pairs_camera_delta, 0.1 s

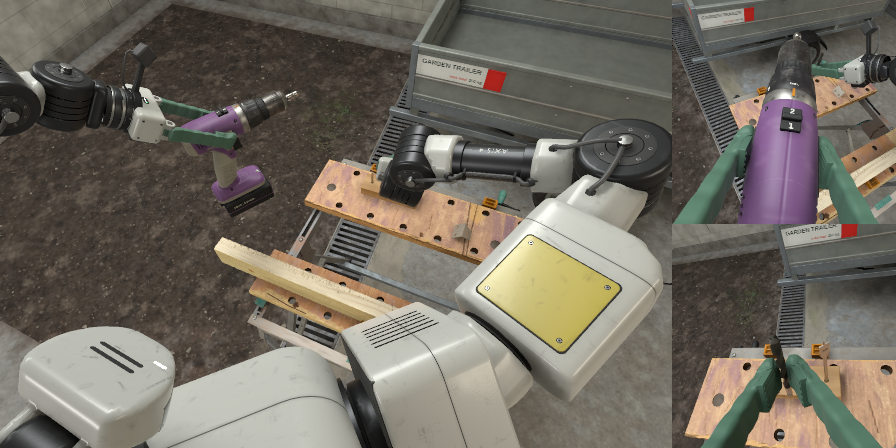R 155 -152 965, 12 -31 94, 98 19 -6, 6. L -218 -177 737, 69 1 72, 52 69 -50, 55. Camera 948, -6 -55 -83

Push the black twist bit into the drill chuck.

R: position x=-9 y=-28 z=-40 rotation rx=-1.8 ry=-11.2 rz=+5.0 grip=-6 | L: position x=-1 y=-1 z=-5 rotation rx=+0.2 ry=+0.2 rz=-0.2 grip=-10
